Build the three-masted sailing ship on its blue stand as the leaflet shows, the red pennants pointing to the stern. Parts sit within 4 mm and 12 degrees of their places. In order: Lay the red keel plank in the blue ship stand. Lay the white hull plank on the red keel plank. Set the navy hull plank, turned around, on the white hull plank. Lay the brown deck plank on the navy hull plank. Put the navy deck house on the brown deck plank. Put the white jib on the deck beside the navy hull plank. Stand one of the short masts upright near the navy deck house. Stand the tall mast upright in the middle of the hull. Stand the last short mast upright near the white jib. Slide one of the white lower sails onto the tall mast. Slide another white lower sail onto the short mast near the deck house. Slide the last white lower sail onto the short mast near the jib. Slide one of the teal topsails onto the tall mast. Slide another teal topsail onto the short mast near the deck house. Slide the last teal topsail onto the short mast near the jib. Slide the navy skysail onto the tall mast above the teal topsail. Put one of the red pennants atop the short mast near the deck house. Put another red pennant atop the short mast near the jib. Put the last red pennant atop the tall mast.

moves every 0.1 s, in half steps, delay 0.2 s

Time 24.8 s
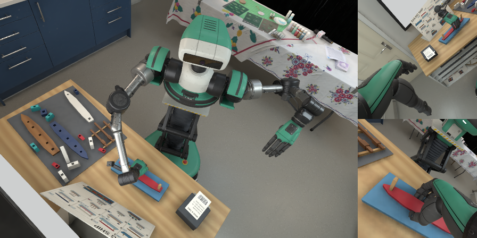C554 R490776356490599503546502589040t515518625i521573626m504573625r487573622l472571610e464700405 L637694370500600500569500572096t515512623i521394624m504394625r487393622l472396602e678687454

hold
R500492500
R500476502t500501500m501501500
R500464502m500497500
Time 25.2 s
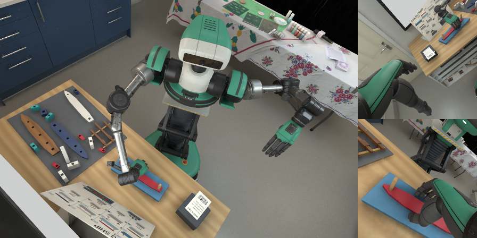C554 R490776357490599503546502589049t515516625i521577626m504583625r487578622l472579609e464700405 L637694370500600500569500572096t515512623i521394624m504394625r487393622l472396602e678687454

R500462500m500494500
R500474500
R500486500
hold
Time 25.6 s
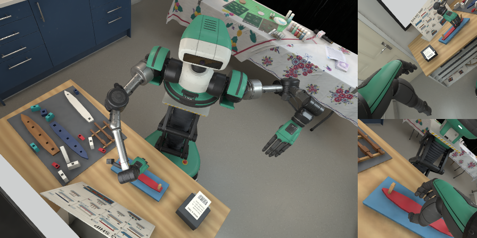C554 R490769357490599503546502589047t515517625i521577626m504579625r487578622l472579609e462697406 L637693371500600500569500572096t515512623i521394624m504394625r487393622l472396602e678687454

hold
hold
R498490501499504494500t500497500i500503500m500503500r500503500l500504500
R491478502497508485500
R480468506495516476500t500497500
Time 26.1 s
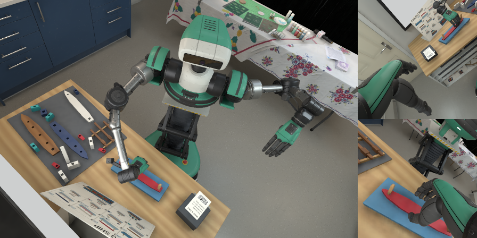C554 R490768357492600503547501588047t515516625i521578626m504578625r487578622l472580610e462696406 L637694370500600500569500572096t515512623i521394624m504394625r487393622l472396602e678687454

R471466512495520470500e443488540
R461470516493522468500
R455476518491524467500
R450486519491526467500
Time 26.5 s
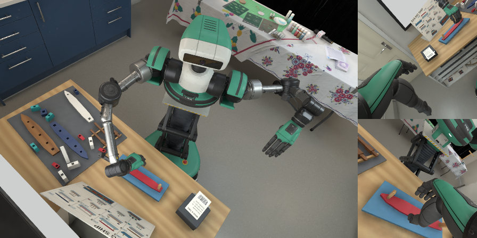C554 R486762358508600500556496583052t515514625i521580626m504580625r487580622l472583609e454695411 L637694370500600500569500572096t515512623i521394624m504394625r487393622l472396602e678687454

R448494521493528470500
R448500521492528471500
R447502522492528471500
R447504522492530473500
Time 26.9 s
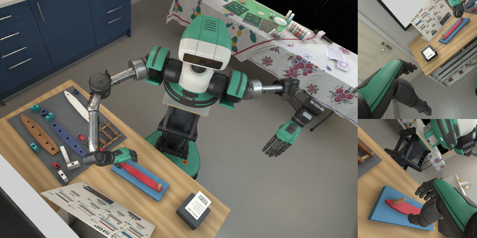C554 R476760362531594489570485570052t515514625i521580626m504580625r487580622l472583609e439697427 L637694370500600500569500572096t515512623i521394624m504394625r487393622l472396602e678687454

R449506523491532475500
R451506523491532475500
R451504523491532477500
R453506524491534477500
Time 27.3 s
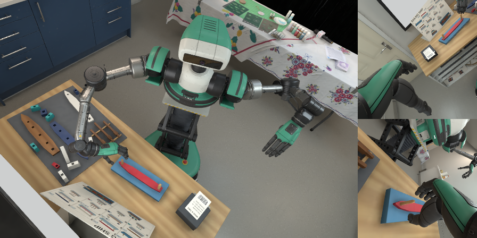C554 R467760366542588477580477556052t515514625i521580626m504580625r487580622l472583609e433700437 L637694370500600500569500572096t515512623i521394624m504394625r487393622l472396602e678687454

R453506524491534479500
R455506526492534480500
R455504526494536482500
R456504529494536482500
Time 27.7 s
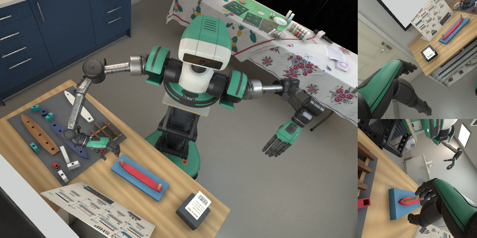C554 R456761371547578459587466535052t515514625i521580626m504580625r487580622l472583609e427703454 L637694370500600500569500572096t515512623i521394624m504394625r487393622l472396602e678687454

R456504529493536484500
R458504529495538485500
R458504529495538485500
R458506531495538486500
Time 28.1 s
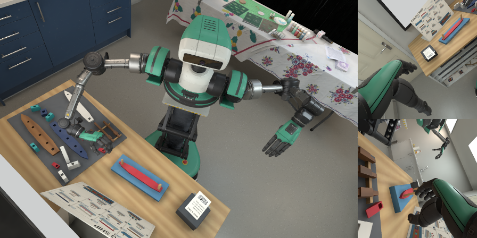C554 R448762375544571445589458516052t515514625i521580626m504580625r487580622l472583609e426702464 L637694371500600500569500572096t515512623i521394624m504394625r487393622l472396602e678687454

R460506532497538487500
R462504532499540487500
R464504532501540488500
R464504532501540488500
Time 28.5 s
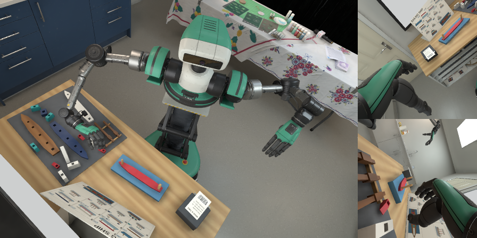C554 R439762381533566433586449493052t515514625i521580626m504580625r487580622l472583609e426700477 L637694371500600500569500572096t515512623i521394624m504394625r487393622l472396602e678687454

R463504534500540490500
R465504537502540490500
R467502535502538490500e515482551
R469502536505538489500e517484549
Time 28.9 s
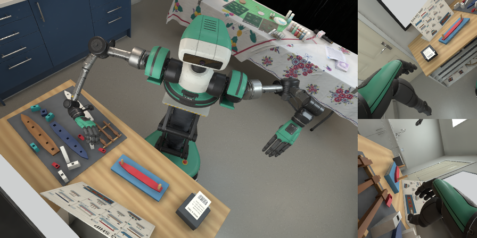C554 R430763389516565426575443466052t515514625i521580626m504580625r487580622l472583609e429694490 L637694370500600500569500572096t515512623i521394624m504394625r487393622l472396602e678687454

R467502535505538489500e521484552
R468504540509540490500e521482548
R468502538508540492500e525482551
R472502541509538490500
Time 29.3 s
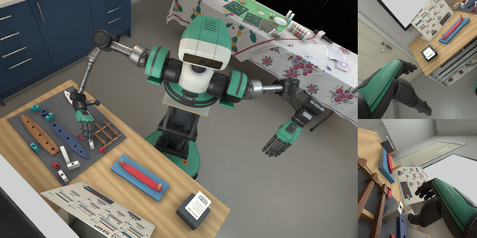C554 R423764396500567426558440445052t515514625i521580626m504580625r487580622l472583609e432691500 L637693371500600500569500572096t515512623i521394624m504394625r487393622l472396602e678687454

R472500541509538490500
R471504543511538488500
R472502541513536489500
R473502543513536489500
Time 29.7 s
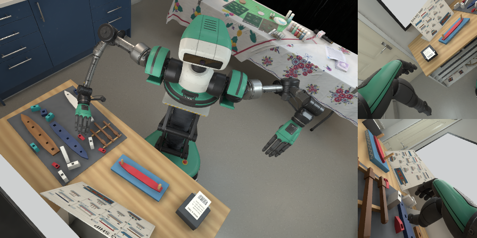C554 R417765404487572432538440430052t515514625i521580626m504580625r487580622l472583609e436688508 L637693371500600500569500572096t515512623i521394624m504394625r487393622l472396602e678687454

R473500543513536489500
R475500543513536487500
R475502545516536485500
R475502545516534485500
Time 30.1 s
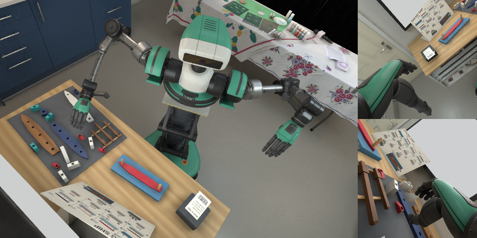C554 R411765414476580445510446416052t515514625i521580626m504580625r487580622l472583609e445686518 L637694371500600500569500572096t515512623i521394624m504394625r487393622l472396602e678687454

R474502547516534483500
R476502548516532483500
R476502548517532481500
R476502548517532481500
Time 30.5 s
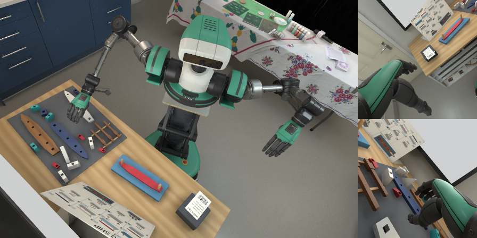C554 R405766425475589461483457411052t515514625i521580626m504580625r487580622l472583609e452685525 L637694371500600500569500572096t515512623i521394624m504394625r487393622l472396602e678687454

R474502549515532479500
R473502553516530477500
R473502553516528477500
R476504550516526477500
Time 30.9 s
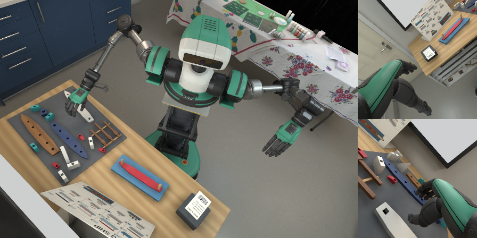C554 R401767434480595475461469413052t515514625i521580626m504580625r487580622l472583609e456686528 L637693371500600500569500572096t515512623i521394624m504394625r487393622l472396602e678687454

R477504546513522478500
R475508545513522478500e475426449
R475514543511522478500e490480481
R481518537507518477500e500520508
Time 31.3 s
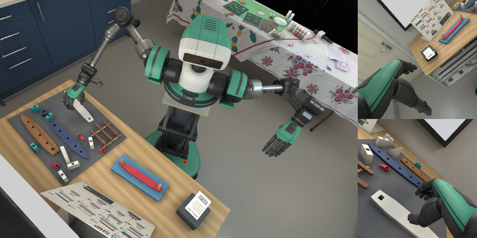C554 R396768446494599489440488421052t515514625i521580626m504580625r487580622l472583609e453668520 L637693371500600500569500572096t515512623i521394624m504394625r487393622l472396602e678687455

R489522528504514482500e497520505
R494520517505508489500
R496512507503504495500
R498504501
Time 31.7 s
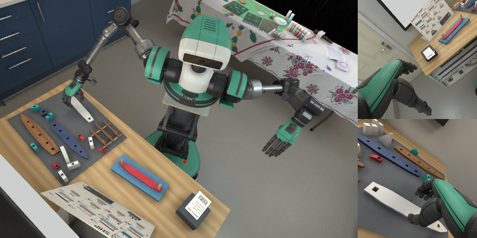C554 R394772452506600493432499427052t515514625i521580626m504580625r487580622l472583609e452672521 L637693371500600500569500572096t515512623i521394624m504394625r487393622l472396602e678687454

hold
hold
R508514502
R512528501502500500500
R510536500
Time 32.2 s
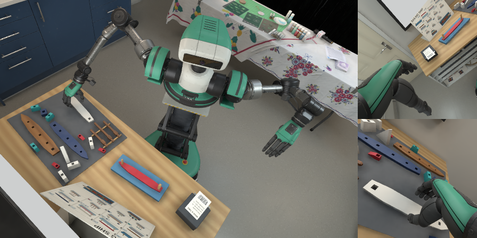C554 R394773453507600494431500427052t515514625i521580626m504580625r487580622l472583609e452672521 L637694371500600500569500572096t515512623i521394624m504394625r487393622l472396602e678687454

R504532499
R500520500
hold
hold
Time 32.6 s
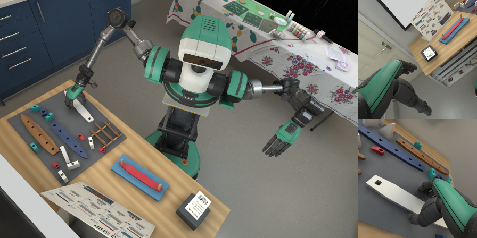C554 R396780453507600495431501427052t515514625i521580626m504580625r487580622l472583609e448671516 L637694370500600500569500572096t515512623i521394624m504394625r487393622l472396602e678687454

hold
R500500500t500504500i500497500m500498500r500497500l501498500
Rt500506500i500494500m500495500r500495500l501496500
Rr500495500
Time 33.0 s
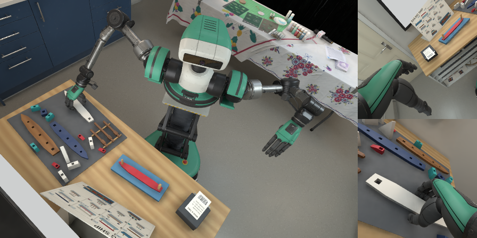C554 R396780453506600495431501427051t515514625i521580626m504580625r487580622l472583609e448671516 L637694371500600500569500572096t515512623i521394624m504394625r487393622l472396602e678687454

Rt500505499i500493499m500495500r500495500l500496500
Rt500504499i500493499m500495500r500494500l500497500
Rt500499500i500499500m500495500r500494500l500496500
Rm500495500r500499500l500496500
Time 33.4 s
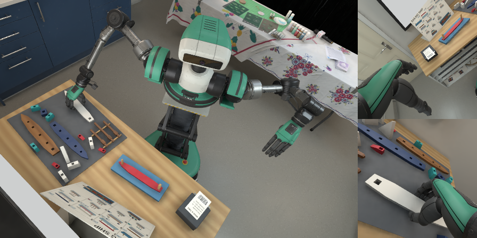C554 R396780453506600495431500427040t515519624i521574626m504575625r487574622l473578609e448671516 L637694371500600500569500572096t515512623i521394624m504394625r487393622l472396602e678687454

Rm500495500l500496500
Rt500508499i500496499m500499499r500498499l500494500
Rt502523495i500488497m500495498r501496499
Rt503536489i500481495m500491497r501495499
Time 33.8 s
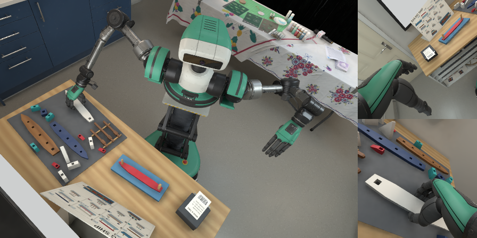C554 R396780453506600495431500427040t515517624i521572625m504572626r487572622l473572609e448671516 L637694370500600500569500572096t515512623i521394624m504394625r487393622l472396602e678687454

Rt503539486i500479494m500489497r501495499
R500498500i499478494m500488496r500494499l500498500
R500486500t503538486
R500474500
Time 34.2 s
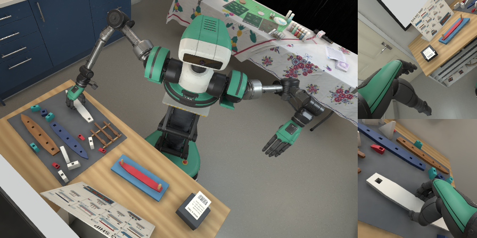C554 R396780453506600495431501427036t516521624i521572625m504571625r488571622l473569609e448671516 L637694371500600500569500572096t515512623i521394624m504394625r487393622l472396602e678687454

R500468500i500477493
R500470500
R500482500500500498500
Rt501537486m501488496
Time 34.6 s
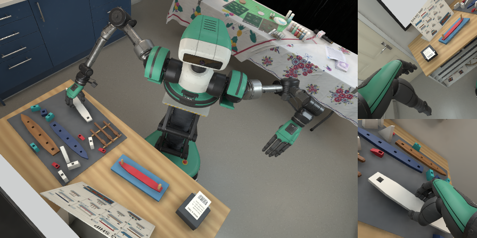C554 R396775453506600495431501427036t517521624i520572625m503571625r487570622l473567610e450670518 L637693371500600500569500572096t515512623i521394624m504394625r487393622l472396602e678687454

hold
hold
R504476493
R509454481500498500500
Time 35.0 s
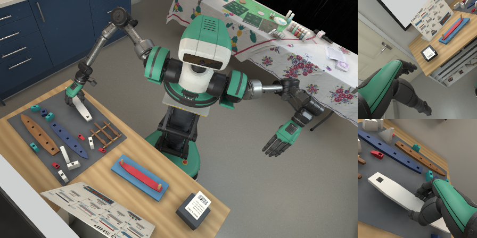C554 R396774453507600495431501427036t517521624i520572625m504571625r487570622l473567610e451671520 L637693371500600500569500572096t515512623i521394624m504394625r487393622l472396602e678687454

R519442453500496502500t500537486r501494499
R530446425500494502500
R541460405500494500500e477438433
R547476398500494498500e475482457
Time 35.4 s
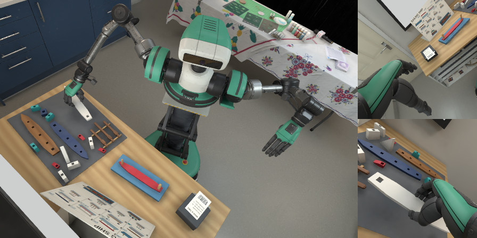C554 R399764444506600495433500426036t516521624i520572625m504571625r487570622l473567610e452661515 L637693371500600500569500572096t515512623i521394624m504394625r487393622l472396602e678687454

R549484397500494498500e471524485
R551484399500494500500e468538488
R553480399498494501500t499537486e463540481
R555482398
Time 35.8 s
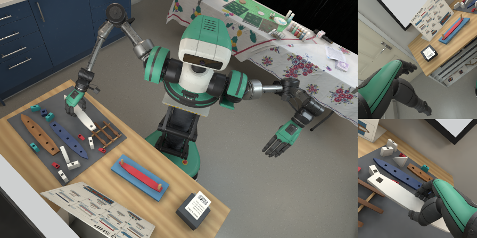C554 R407760426506600496436501423036t516521624i520572625m504571625r487570622l473567610e448660509 L637694370500600500569500572096t515512623i521394624m504394625r487393622l472396602e678687454

R559482399498496500500
R564482404500494500500
R569482407500492500500
R573482410500494502500
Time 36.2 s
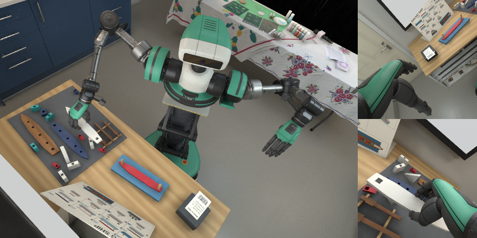C554 R420756403506600496439500421036t515521624i520572625m504571625r487571622l473567610e437672502 L637694370500600500569500572096t515512623i521394624m504394625r487393622l472396602e678687454

R578484416500494502500
R583484419500494500500
R586484424500494500500
R589482429500494500500
